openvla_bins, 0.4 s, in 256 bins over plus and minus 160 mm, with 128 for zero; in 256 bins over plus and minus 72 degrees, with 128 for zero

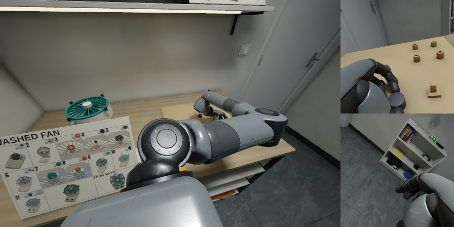R 438 376 -16, 0 77 63, 97 -15 19, 96, tips 17 -13 122, 29 106 123, 6 107 125, -18 107 121. L 331 77 747, 33 86 38, -80 47 -38, 12, tips 17 -26 107, 26 -65 108, 6 -44 71, -13 -40 63. Base. Head 76 40. Camera 547, 0 -77 -64

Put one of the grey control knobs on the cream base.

128 128 128 128 128 128 255 128 128 128 128 128 128 128 128 128 128 128 128 128 126 127 128 128 128 24 128 129 128 128 127 129 128 128 124 128 127 125 128 128 128 128 128
